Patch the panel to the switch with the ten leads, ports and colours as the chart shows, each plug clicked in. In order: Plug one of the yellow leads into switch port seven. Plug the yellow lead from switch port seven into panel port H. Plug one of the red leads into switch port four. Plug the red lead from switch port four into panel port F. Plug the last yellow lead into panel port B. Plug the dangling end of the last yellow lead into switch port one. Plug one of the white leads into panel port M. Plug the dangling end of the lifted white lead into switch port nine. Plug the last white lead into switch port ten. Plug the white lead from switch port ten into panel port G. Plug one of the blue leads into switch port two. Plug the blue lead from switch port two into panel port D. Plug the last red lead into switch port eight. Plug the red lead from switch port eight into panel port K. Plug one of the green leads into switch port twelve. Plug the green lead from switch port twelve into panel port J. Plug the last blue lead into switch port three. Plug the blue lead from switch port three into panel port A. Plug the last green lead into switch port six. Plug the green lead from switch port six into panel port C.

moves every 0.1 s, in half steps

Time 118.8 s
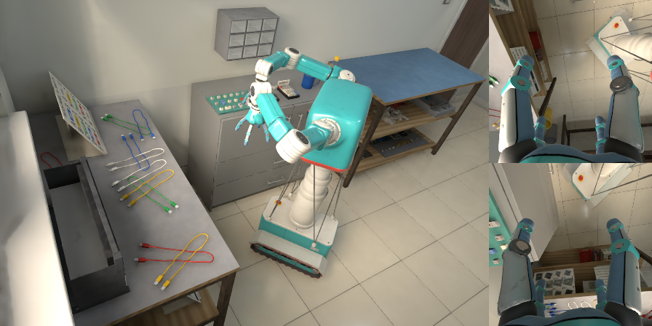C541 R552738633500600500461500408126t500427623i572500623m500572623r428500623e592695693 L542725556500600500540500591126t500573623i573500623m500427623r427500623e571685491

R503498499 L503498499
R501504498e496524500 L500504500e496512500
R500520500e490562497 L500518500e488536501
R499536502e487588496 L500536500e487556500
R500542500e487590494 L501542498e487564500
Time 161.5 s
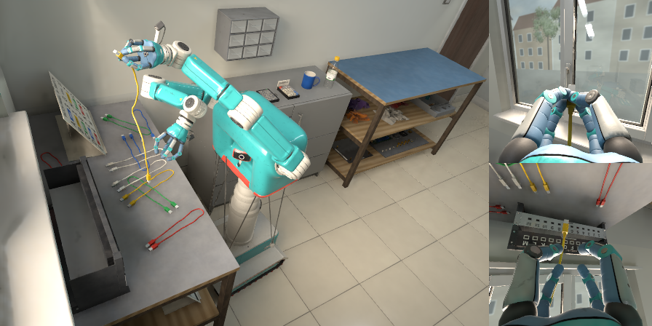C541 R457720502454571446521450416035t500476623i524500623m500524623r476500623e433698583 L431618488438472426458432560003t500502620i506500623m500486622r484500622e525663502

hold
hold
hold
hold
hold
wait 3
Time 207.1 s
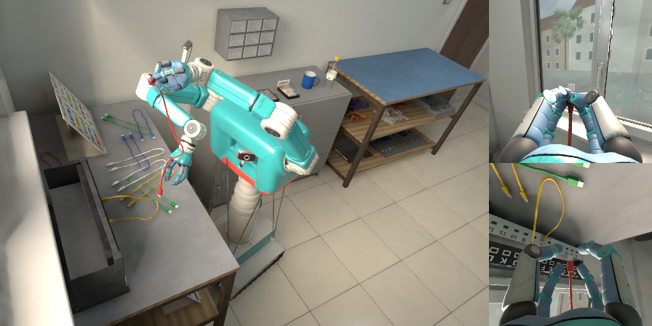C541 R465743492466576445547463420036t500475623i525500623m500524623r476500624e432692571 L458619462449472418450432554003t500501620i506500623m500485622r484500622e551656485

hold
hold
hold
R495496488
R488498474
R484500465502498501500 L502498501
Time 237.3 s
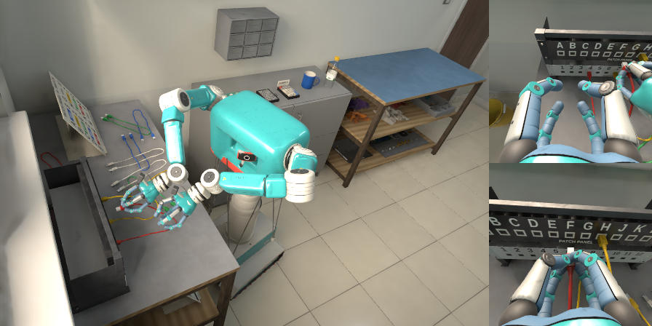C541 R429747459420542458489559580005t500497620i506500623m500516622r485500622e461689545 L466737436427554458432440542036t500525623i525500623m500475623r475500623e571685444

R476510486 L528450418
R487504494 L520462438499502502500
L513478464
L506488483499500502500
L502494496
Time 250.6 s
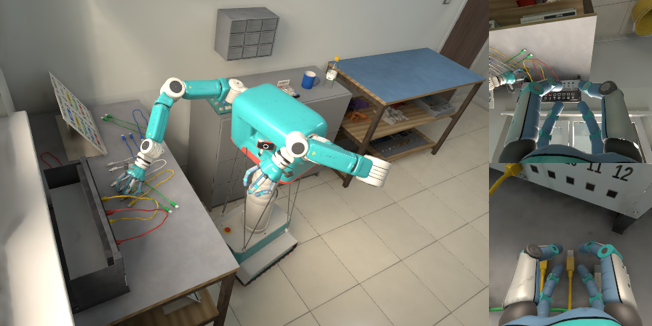C541 R416782506458568440470551580036t500475623i525500623m500525623r476500623e451710600 L537710458447582480580541455036t500525623i525500623m500475623r475500623e637683467

R502514501
hold
R500500500
Rt500504500i496500500m500496500r505500500
R501500503t500505500m500495500r506500500
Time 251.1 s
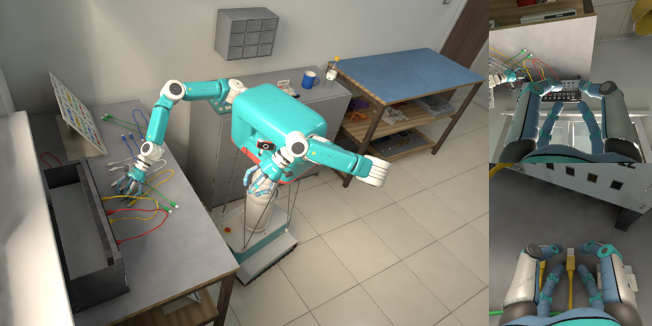C541 R416784505458568440470551580035t500476623i525500623m500524623r476500623e451712599 L537710458447582480580541456036t500525623i525500623m500475623r475500623e636683467

R503500504t500505500i495500500m500495500
R503500504t500505500i495500500m500495500r506500500
R503502504t500505500i495500500m500495500r506500500
R503502504t500505500i495500500m500495500r506500500
R501502503t500505500i495500500m500499500r501500499
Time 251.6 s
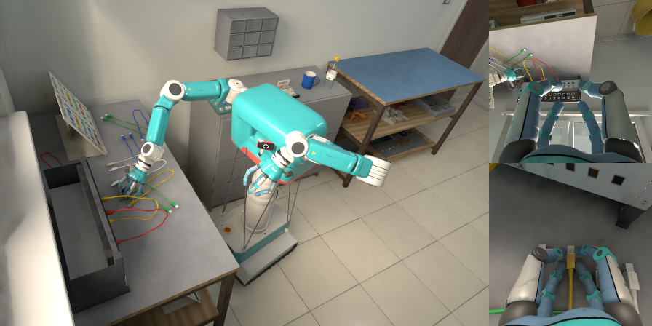C541 R416786506458568440470551580020t500484623i518500623m500518624r483500624e450712600 L537710458447582480580541456036t500525623i525500623m500475623r475500623e636683467

R502502501t500505500i495500500
R502502501t500505500i495500500m500501499
Rt500505500i495500500
Rt500505500i495500500
Rt500505500i495500500
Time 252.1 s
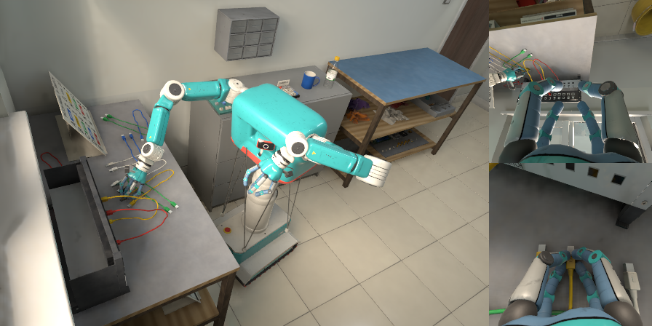C541 R416786506458568440470551580013t500492623i511500623m500518623r483500623e450712600 L537710458447582480580541456036t500525623i525500623m500475623r475500623e636683467

Rt500505500i494500500
Ri494500500
Rt500502499i496500499r501500500
R501500503t500512492i483500488m500485493r516500492
R501496503t500522483i470500474m500472482r529500480
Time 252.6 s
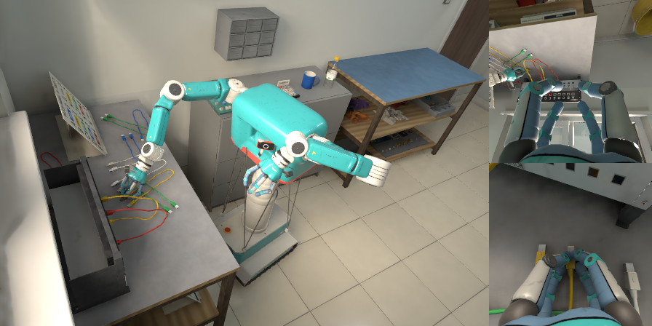C541 R416786506458568440470551580010t500495624i508500624m500518622r484500623e450712600 L537710458447582480580541456036t500525623i525500623m500475623r475500623e636683467

R502486501t500527477i463500463m500464472r536500470
R502474501i465500466r534500472
R502456501t500520485i471500476m500470480r527500481
R502446501t500517488i474500479m500473483r525500483
R502450501
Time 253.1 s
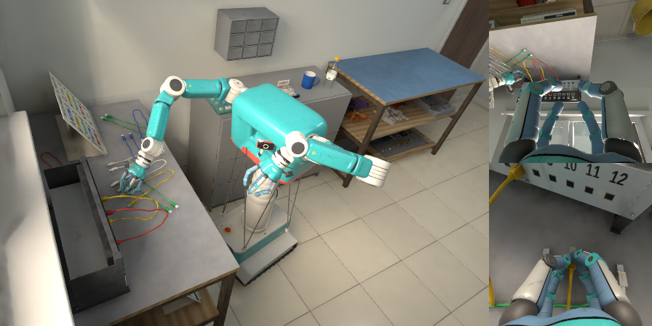C541 R416778506458568440470551580006t500498621i506500623m500517622r487500622e451707601 L537710458447582480580541456036t500525623i525500623m500475623r475500623e636683467

R502464501
R500478500
hold
hold
hold
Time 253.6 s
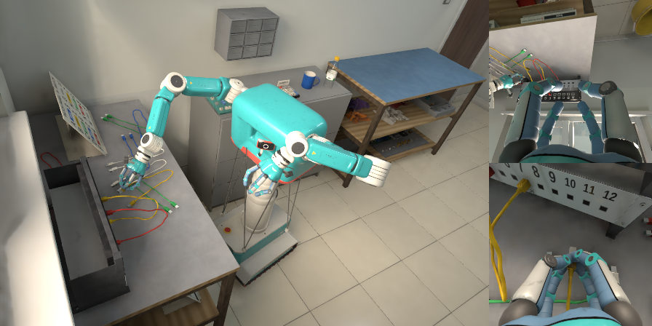C541 R416773506458568440470551580006t500498621i506500623m500517622r487500622e451704602 L537710458447582480580541456036t500525623i525500623m500475623r475500623e636683467

hold
R509484509499502502500
R518468518496502504500
R525454526494504508500
R529446532494506508500
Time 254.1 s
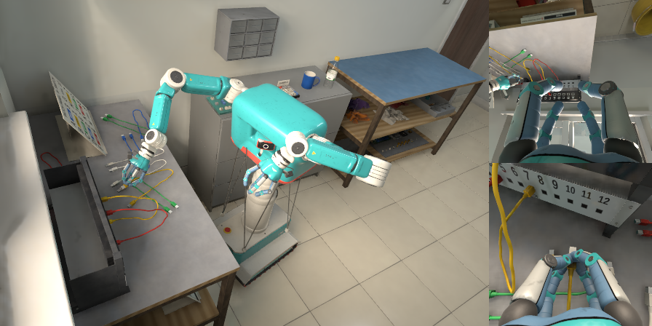C541 R419768509455565440469552580006t500498621i506500623m500517622r487500622e450700606 L537710458447582480580541456036t500525623i525500623m500475623r475500623e636683467

R530442533492506507500
R532442534491506509500
R532442534493506510500
R532442534493506510500
R532442534493506510500
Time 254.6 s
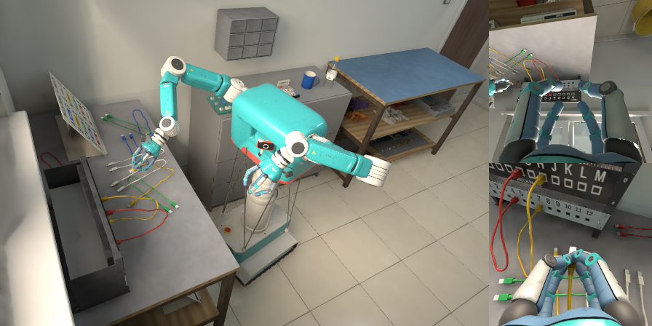C541 R428753518446557438469555577006t500498621i506500623m500517622r487500622e449692617 L537710458447582480580541456036t500525623i525500623m500475623r475500623e636683467

R532444534493506510500
R534444535493506510500
R536444536493506510500
R535446538492506507500
R533446537491506509500
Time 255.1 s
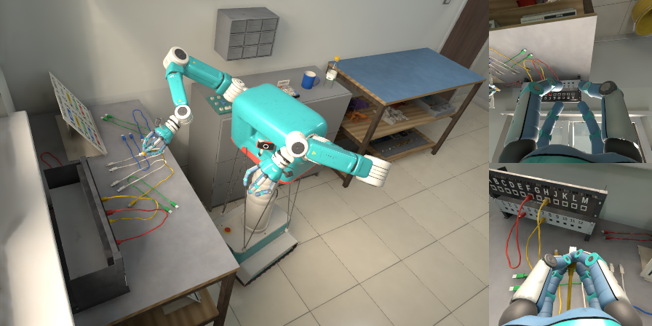C541 R436738528438547437469558575006t500498621i507500623m500517622r487500622e451685626 L537710458447582480580541456036t500525623i525500623m500475623r475500623e636683467

R536446536493506510500
R538448537493506510500
R535448538493506510500
R533446537493506510500
R532446534492506507500
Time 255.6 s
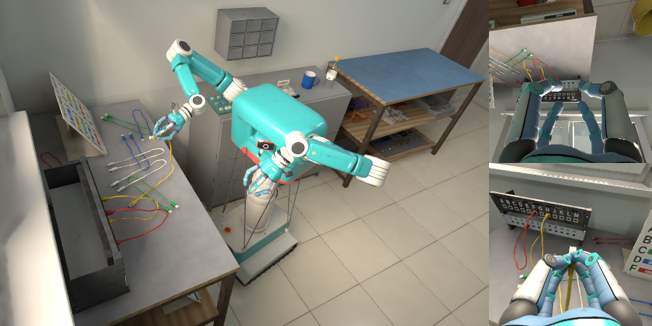C541 R445724538431536438467561572006t500498621i507500623m500517622r487500622e454678633 L537710458447582480580541456036t500525623i525500623m500475623r475500623e636683467

R528446529492506507500
R523444525493506510500e518472513
R520442519493506510500e520472510
R516440512493506510500e518476509 L500498500
R509438509491506509500e516480508
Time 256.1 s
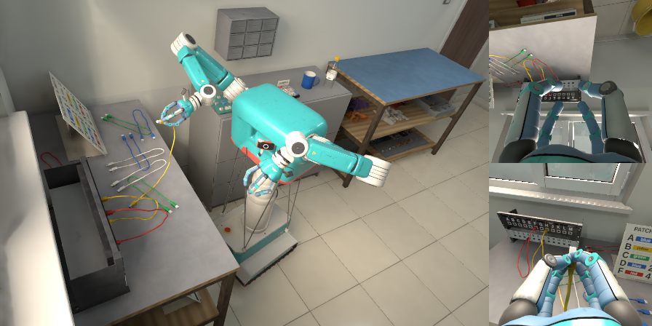C541 R451709544425526439465563570006t500498621i507500623m500517622r487500622e458671637 L537710458447582480580541456036t500525623i525500623m500475623r475500623e636683467

R504436504491506509500
R502434501493506510500
R498432495493504510500
R494432490494504508500
R490430488494506508500
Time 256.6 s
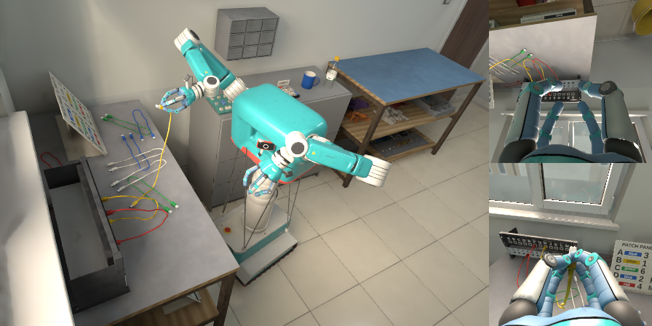C541 R450691543420515442463565567006t500498621i507500623m500517622r487500622e462667638 L537710458447582479580541456036t500525623i525500623m500475623r475500623e636683467

R489430486491506509500t500518487i472500477m500472481r526500481
R489430486491504509500t500520484i469500472m500468477r529500477
R487430485493504510500t500522482i466500469m500466474r532500474
R487430485493504510500i467500470m500467475r530500475
R489430486491504509500t500516488i473500479m500473483r524500483e514484489
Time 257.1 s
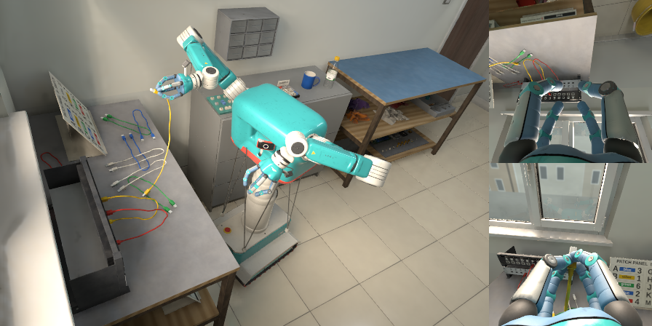C541 R447673538417504445461566564006t500498621i506500623m500517622r487500622e465664636 L537710458447582479580541456036t500525623i525500623m500475623r475500623e636683467

R489428486491506509500e517482488
R487430485493506510500
R487430485493504510500
R487430485491504509500
R489430486491504509500
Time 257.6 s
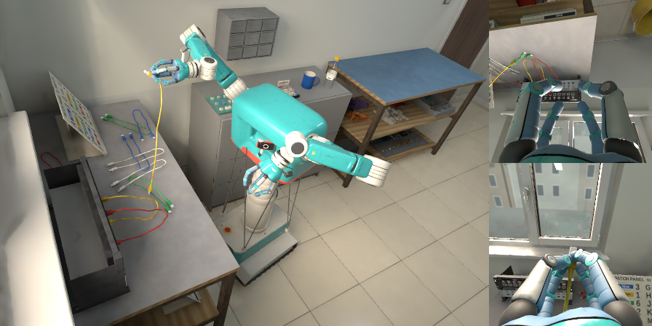C541 R443654534414493449458568561006t500498621i507500623m500517622r487500622e469660631 L537710458447582479580541456036t500525623i525500623m500475623r475500623e636683467

R489430486493504510500
R489428486493504510500t500517487i472500477m500471481r526500481
R489428486493504510500t500520484i469500472m500468477r529500477
R489430486491504509500t500522482i466500469m500465474r531500474
R487430485491504509500t500523481i465500467m500464472r533500472
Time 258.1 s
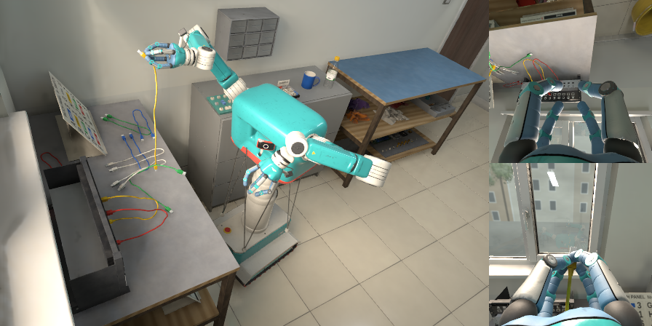C541 R439635530413482453455568558006t500498621i506500623m500517622r487500622e472658625 L537710458447582479580541456036t500525623i525500623m500475623r475500623e636683467

R487432485493504510500e521488472
R488434487493504510500
R492446489494504508500t500521483i468500471m501467476r530501476
R495462493495502506500t500516488i473500479m501473483r523501483
R497478496m501473483r523501483
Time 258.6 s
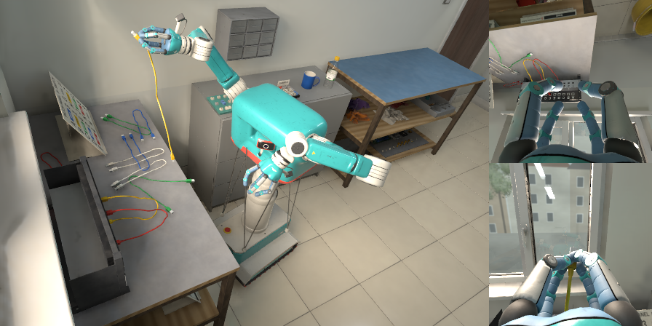C541 R436620526413473458452568555006t500499621i507500623m500518622r488500622e477656618 L537710458447582479580541456036t500525623i525500623m500475623r475500623e636683467

Rm501472482r523501483
Rm501472482r524501483
Rm501472482r524501483
R501498503m501472482r524501483
Rm501472482r523501483
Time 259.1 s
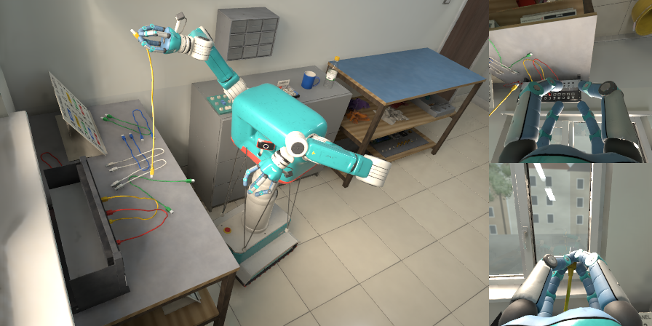C541 R436619526414473457451568555006t500499621i507500623m500518622r488500622e477656618 L537710458447582480580541456036t500525623i525500623m500475623r475500623e636683467

Rm501472482r523501483
Rm501472482r523501483
Rm501472482r523501483
Rm501472482r523501483
Rm501472482r523501483
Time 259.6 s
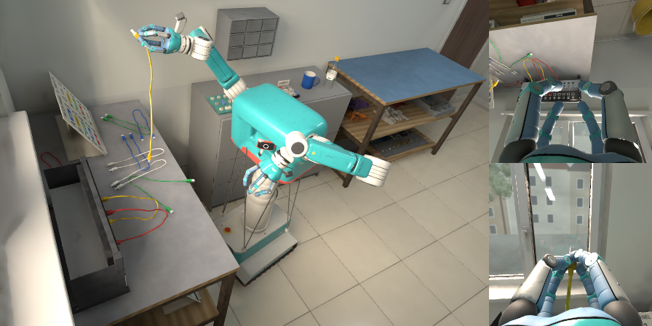C541 R436619526414473458451568555006t500499621i507500623m500518622r488500622e477656618 L537710458447582480580541456036t500525623i525500623m500475623r475500623e636683467

Rm501472482r523501483
Rm501472482r523501483
Rm502472482r523502483
Rm502472482r523502483
Rm502472482r523502483
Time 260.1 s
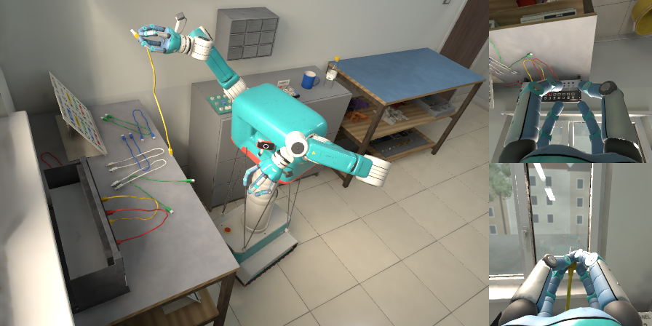C541 R436619526414473458451568555006t500499621i507500623m500518622r488500622e477656618 L537710458447582480580541456036t500525623i525500623m500475623r475500623e636683467

Rm502472482r523502483
Rm502472482r523502483
Rm502472482r523502483
Rm502472482r523502483
Rm502472482r523502483
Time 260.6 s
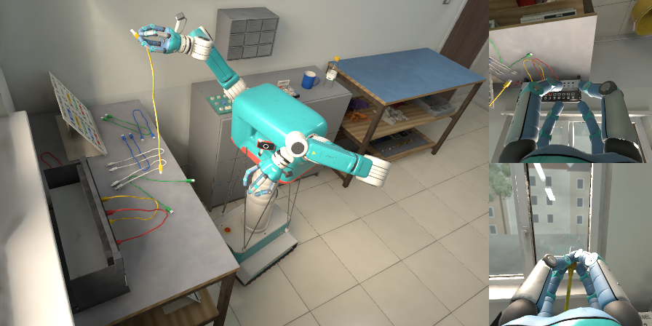C541 R436619526414473458451568555006t500499621i507500623m500518622r488500622e477656618 L537710458447582480580541456036t500525623i525500623m500475623r475500623e636683467

Rm502472482r523502483
Rm502472482r523502483
Rm502472482r523502483
Rm502472482r523502483
Rm502472482r523502483
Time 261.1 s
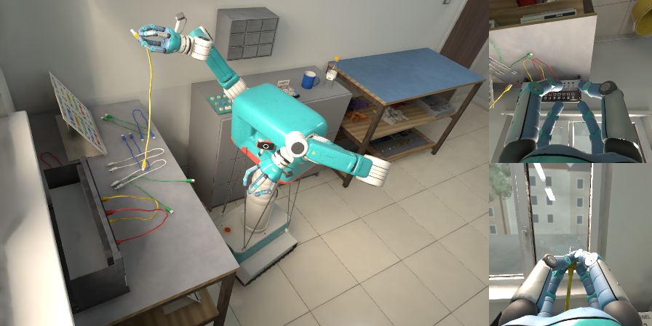C541 R436619526414473458451568555006t500499621i507500623m500518622r488500622e477656618 L537710458447582480580541456036t500525623i525500623m500475623r475500623e636683467

Rm502472482r523502483
Rm502472482r523502483
Rm502472482r523502483
Rm502472482r523502483
Rm502472482r523502483
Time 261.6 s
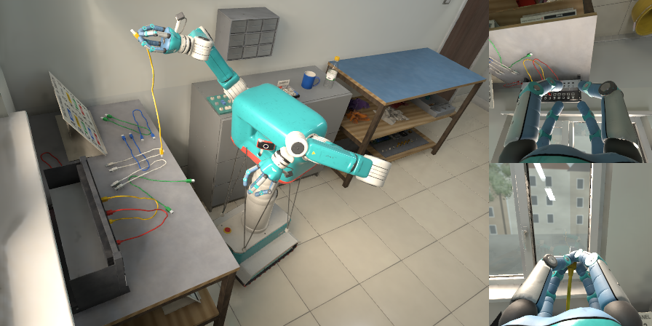C541 R436619526414473458451568555006t500499621i507500623m500518622r488500622e477656618 L537710458447582480580541456036t500525623i525500623m500475623r475500623e636683467

Rm502472482r523502483
Rm502472482r523503483
Rm503472482r523503483
Rm503472482r523503483
Rm503472482r523503483
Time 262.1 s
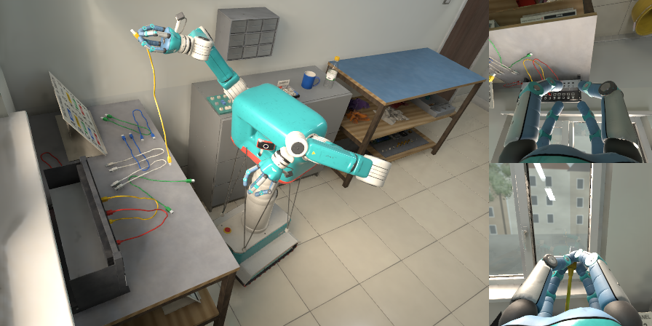C541 R436619526414473458451568555006t500499621i507500623m500518622r488500622e477656618 L537710458447582480580541456036t500525623i525500623m500475623r475500623e636683467

Rm503472482r523503483
Rm503472482r523503483
Rm503472482r523503483
Rm503472482r523503484
Rm503472482r523503484
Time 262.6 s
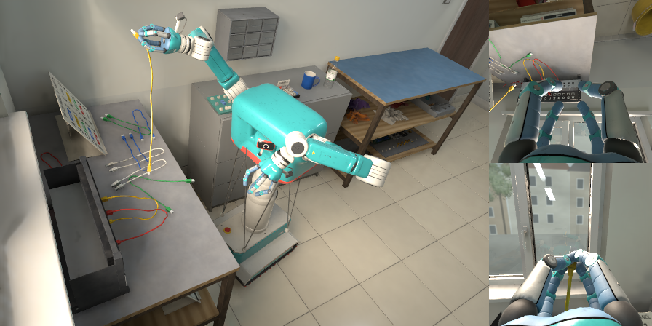C541 R436619526414473458451568555006t500499621i507500623m500518622r488500622e477656618 L537710458447582480580541456036t500525623i525500623m500475623r475500623e636683467

Rm503472482r523503484
Rm503472482r523503484
Rm503472482r523503484
Rm503472482r523503484
Rm503472482r523503484
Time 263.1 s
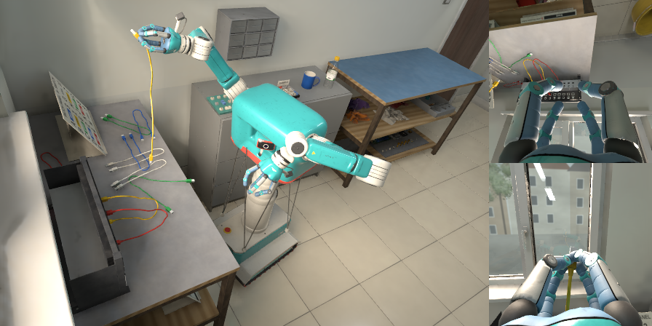C541 R436619526414473458451568555006t500499621i507500623m500518622r488500622e477656618 L537710458447582480580541456036t500525623i525500623m500475623r475500623e636683467

Rm503472482r523503484
Rm503472482r523503484
Rm503472482r523503484
Rm503472482r523503484 L504496502
Rm503472482r523503484
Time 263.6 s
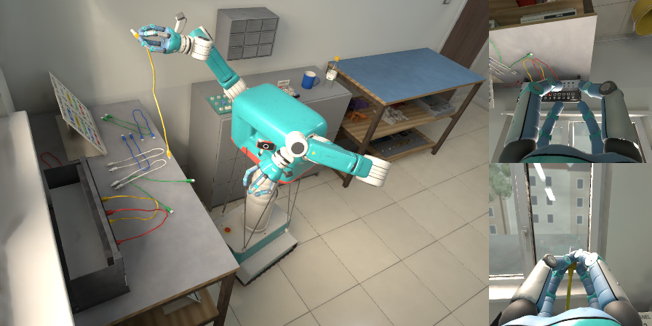C541 R436619526414473458451568555006t500499621i507500623m500518622r488500622e477656618 L537710458447582480580541456036t500525623i525500623m500475623r475500623e636683467

Rm503472482r523504484
Rm504472482r523504484
Rm504472482r523504484
Rm504472482r523504484
Rm504472482r523504484 B499500499
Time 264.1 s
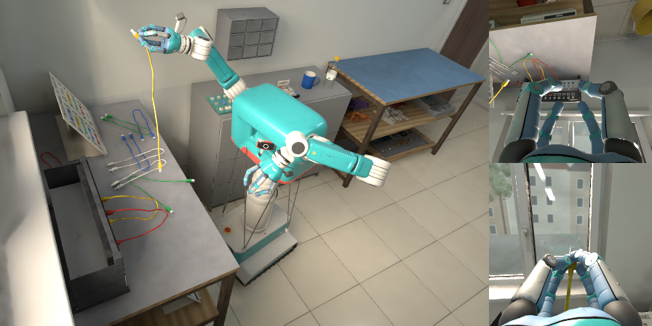C541 R436619526414473458451568555006t500499621i507500623m500518622r488500622e477656618 L537710458447582480580541456036t500525623i525500623m500475623r475500623e637683467

Rm504472482r523504484 B496500493
R504496502m504472482r523504484 B492500481
R504496504m504472482r523504484 L501496503 B486500464
Rm504472482r523504484 L500496504497502501500 B480500450
R504496506m504472482r523504484 B475500436
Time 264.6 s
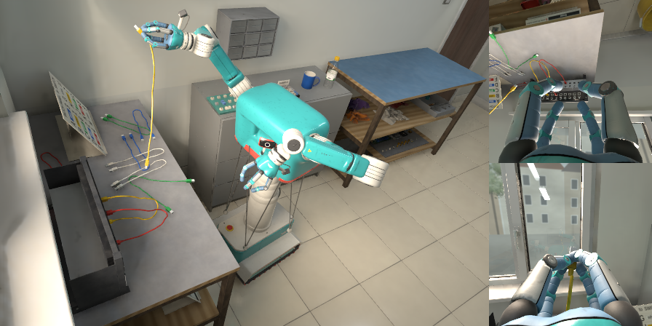C541 R437619538411473463455568558006t500499621i507500623m500518622r488500622e484656627 L533710464445582483576541450036t500525623i525500623m500475623r475500623e633683466

Rm504472482r523504484 B472499423
R499498502m504472482r523504484 L498498499 B469498413
R499498502m504472482r523504484 L497498501 B467497403
R502496505m504472482r523504484 B467496401
Rm504472482r523504484 B467494400
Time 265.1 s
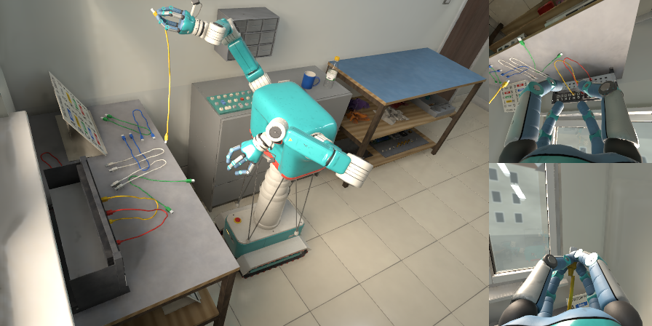C541 R443619580405473485470568567006t500499621i507500623m500518622r488500622e509656656 L519710485443582496562540433036t500525623i525500623m500475623r475500623e617682464

Rm504472482r523504484 B470492405
Rm504472482r523504484 B473491412
Rm504472482r523504484 B477489421
R501498498m504472482r523505484 B482487431
R501498498m504472482r523505484 B489486444
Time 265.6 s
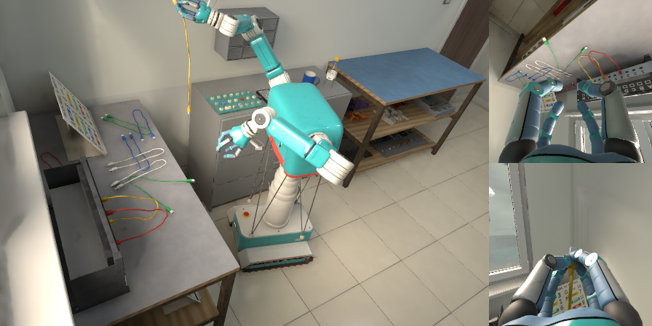C541 R455619615404473504484568571006t500499621i507500623m500518622r488500622e534656675 L510710506443582507548540422036t500525623i525500623m500475623r475500623e601682466

R497498496m505472482r523505484 L501500498 B496485459
Rm505472482r523505484 B497484480
R500498496m505472482r523505484 L502498496 B491483504
R511494492m505472482r523505484 L510494494 B483484518
Rt500517487i471500477m505470480r525505482 B474486519
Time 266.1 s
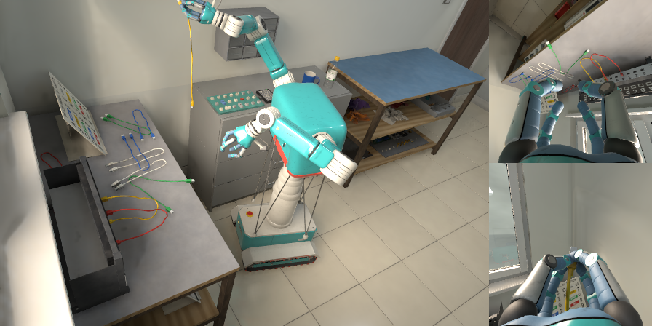C541 R461619613404473503483568571006t500499621i507500623m500518622r488500622e540656675 L518710505443582507549541423036t500525623i525500623m500475623r475500623e610683467

Rt500516488i473500479m505472482r523505484 L503496504 B467488528
Rm505472481r523505484 L502498501500498500500 B461489537
Rm505472481r523505484 B456491547
R506494501m505472481r523505484 L506496501 B453494549
R501496503m505472481r523505484 B451496556
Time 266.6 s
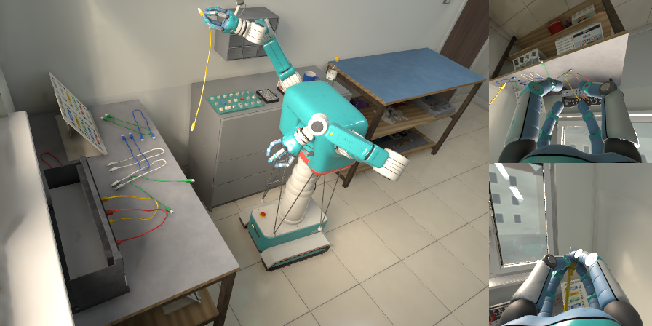C541 R485619591405472483468568566006t500499621i507500623m500518622r488500622e548656668 L563710498443582494564541435036t500525623i525500623m500475623r475500623e661683479

R499500497m505472481r523505484 B451498563
Rm505472481r523505484 B454500563
R497498501m505472481r523505484 B457502565
Rm505472481r523505484 L501498498 B462503563
Rm505472481r523505484 B469504556
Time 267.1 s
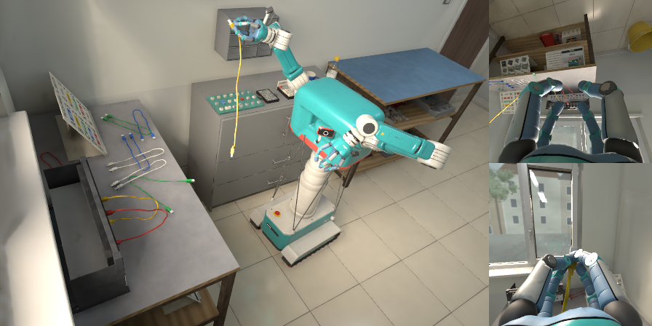C541 R513619575411472464456568558006t500499621i507500623m500518622r488500622e560656663 L609710499445582483576541449036t500525623i525500623m500475623r475500623e708683501

Rm505472481r523505484 L498498499 B477505549
Rm505472481r522505484 B486506538
Rm505472481r522505484 L496500500 B496507525
R496500498m505472481r522505484 B507508514
R497500501m505472481r522505484 L496498500 B517508505
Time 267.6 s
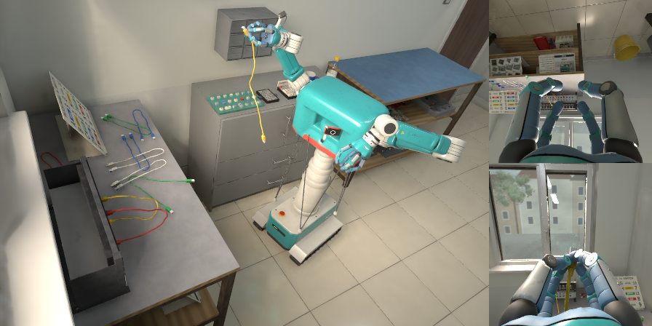C541 R524619563415472455449568553006t500499621i507500623m500518622r488500622e561656655 L627710498447582477581541458036t500525623i525500623m500475623r475500623e726683511

Rm505471481r522505484 B528508492
R495498502m505471481r522505484 B539507484
Rm505471481r522505484 B548506483
Rm505471481r522505484 L499500497 B554506483
Rm505471481r522505484 B561505483
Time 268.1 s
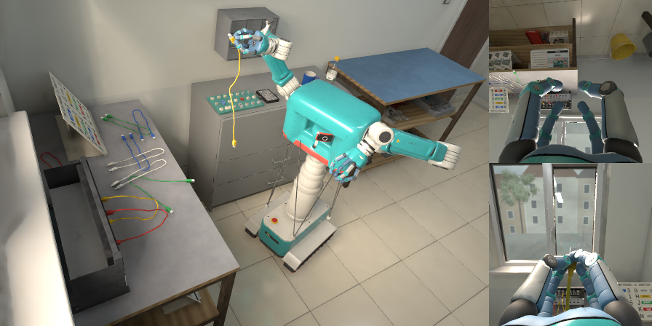C541 R510619543417473452448568552006t500499621i507500623m500518622r488500622e545656637 L615710482448582475582541461036t500525623i525500623m500475623r475500623e714683498

Rm505471481r522505485 B565504483
Rm505471481r522505485 B568503485
Rm505471481r522506485 B569502487
Rm505471481r522506485 B567502489
Rm505471481r522506485 B564501491
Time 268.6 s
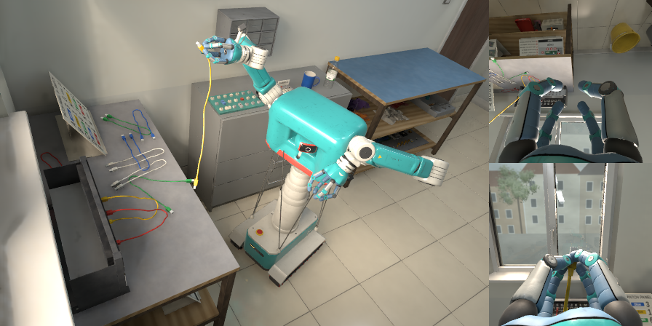C541 R485619517417473452448568551006t500499621i507500623m500518622r488500622e520656612 L591710457448582475583540461036t500525623i525500623m500475623r475500623e689683473

Rm505471481r522506485 B558501491
Rm505471481r522506485 B551501492
Rm505471481r522506485 B541501493
Rm505471481r522506485 B532500492
Rm505471481r522506485 B522501491
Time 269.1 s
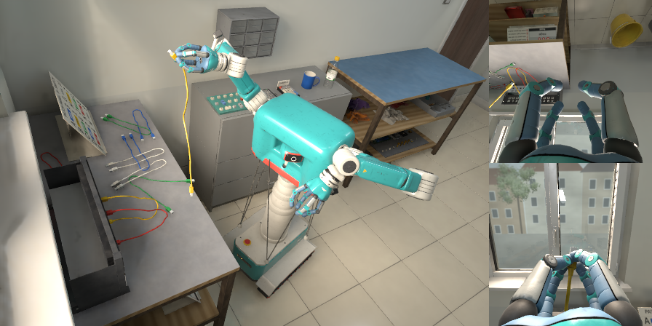C541 R468619499417473451447568551006t500499621i507500623m500518622r488500622e502656594 L574710439448582475583540462036t500525623i525500623m500475623r475500623e673683456

Rm505471481r522506485 B510500491
Rm505471480r522506485
Rm505471480r522506485 B501500497
Rm505471480r522506485 B502500500
Rm506471480r522506485 B503500500
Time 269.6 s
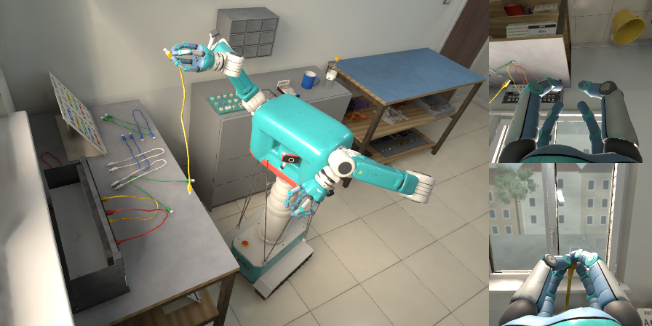C541 R466619499417472452448568552006t500499621i507500623m500518622r488500622e500656593 L570710437448582475582541460036t500525623i525500623m500475623r475500623e669683452

Rm506471480r522506485 B504500500
Rm506471480r522506485 B504500501
Rm506471480r522506485 B505500501
Rm506471480r522506485 B507500501
Rm506471480r522506485 B508500501
